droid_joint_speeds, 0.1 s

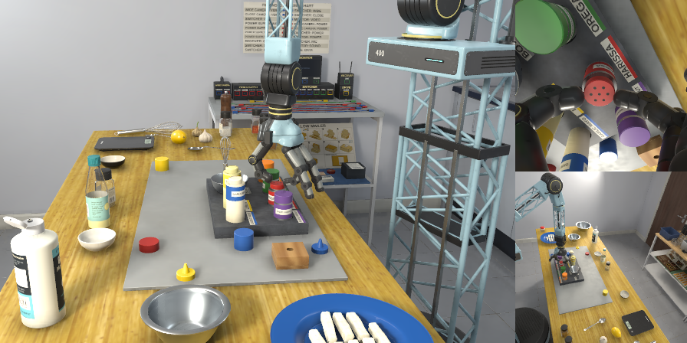R joints 1 52 2 126 -34 2 -87, 539 3 998, 0 0 -100, -51 86 0, 32, tips 0 -31 158, 30 105 171, 0 24 160, -30 105 171. Torso joints 823. Base. Camera 1219 1116 1455, -46 -83 -31, -88 48 2

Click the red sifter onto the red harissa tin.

[-0.02, -0.19, 0.08, 0.06, 0.07, 0.18, 0.09, 0.74, 0.000, -0.034, -0.001, 0.000, 0.054, -0.034, 0.000, 0.038, 0.000, 0.000, 0.050, -0.030, -0.001, 0.000, 0.000, 0.00]
